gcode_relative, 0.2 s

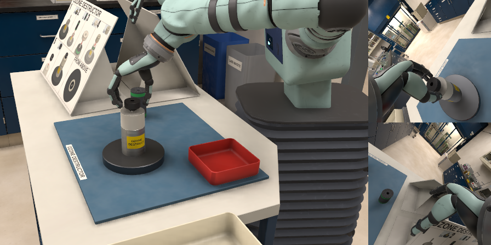R 469 30 1113, 0 0 -100, 100 0 0, 81, tips 13 -10 103, 18 89 104, 3 90 105. L 506 360 1010, 1 0 -100, -100 -9 0, 41, tips 13 -12 104, 18 -66 105, 3 -66 105. Base. Camera 456 1152 1341, -7 -90 -43, -100 6 3

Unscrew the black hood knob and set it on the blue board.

T2 G91 G1 X0.0 Y0.0 Z0.0 A0.0 B0.0 C0.0 S31.1
T2 M100 (thumb) 0.0 -3.7 0.0
T2 M100 (index) 0.0 3.9 0.0
T2 M100 (middle) 0.0 4.0 0.0
